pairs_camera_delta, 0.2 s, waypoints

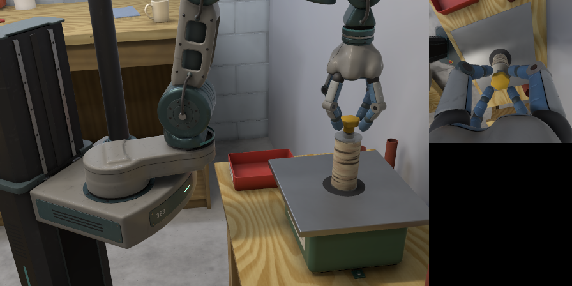R 281 -53 985, 4 90 44, 57 34 -75, 50, tips 0 -34 157, 34 0 157, 0 35 158, -34 0 158. Base. Camera 712, -4 -90 -44

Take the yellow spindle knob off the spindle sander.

position x=+0 y=+0 z=+0 rotation rx=+1.1 ry=+24.0 rz=+11.8 grip=+1 thumb thumb_x=+0 thumb_y=-1 thumb_z=+0 index index_x=+0 index_y=+0 index_z=+0 middle middle_x=+0 middle_y=+0 middle_z=+0 ring ring_x=+0 ring_y=+0 ring_z=+0 | base forward=+0 left=+0 turn_left=+0.0
